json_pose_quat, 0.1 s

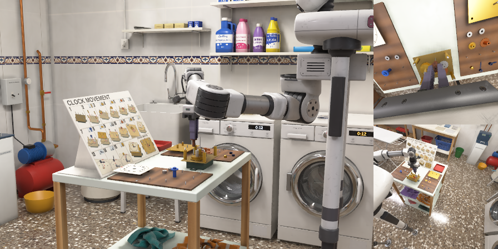R 628 -21 107, 0 0 -100, -3 -100 0, 11. Base. Camera 53 1456 403, 37 -91 -16, -93 -38 0
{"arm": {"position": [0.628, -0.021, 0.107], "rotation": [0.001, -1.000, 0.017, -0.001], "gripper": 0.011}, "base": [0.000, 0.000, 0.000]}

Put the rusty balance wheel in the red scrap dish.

{"arm": {"position": [0.634, -0.040, 0.120], "gripper": 0.000}}
